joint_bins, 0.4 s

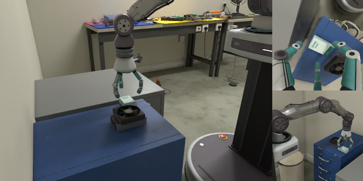R joints 17 75 53 52 -107, 530 -144 683, 0 0 -100, 0 100 0, 78, tips 0 -46 123, 40 23 123, -40 23 123. Torso joints 524. Camera 772 485 983, -37 -83 -41, -91 42 -2

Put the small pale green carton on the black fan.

128 152 105 127 128 169 128 128 128 128 128 128 128 128 128 128
